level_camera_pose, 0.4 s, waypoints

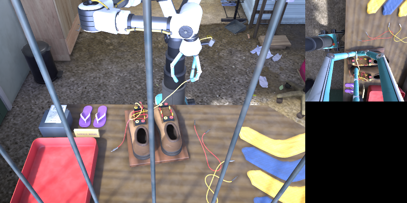R 148 764 868, 9 100 1, -45 4 -89, 39, tips 0 -8 199, 8 5 199, -52 30 200. Base. Camera 1835, -1 72 69, 100 2 0
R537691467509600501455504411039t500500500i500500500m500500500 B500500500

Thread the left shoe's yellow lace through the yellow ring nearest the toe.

R540689467509600500455504411024t500507497i494491497 B500501500
